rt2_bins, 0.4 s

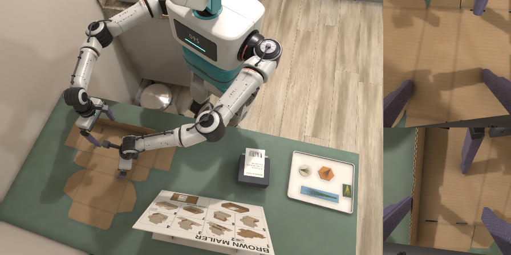R 603 -165 94, 9 4 -99, 89 44 10, 128. L 654 -36 19, 32 -36 -87, -75 -66 0, 127. Base. Camera 566 469 1023, -22 -34 -91, -67 74 -11

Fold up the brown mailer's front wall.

0 154 141 113 139 105 128 0 128 128 128 128 128 128 0 128 128 128
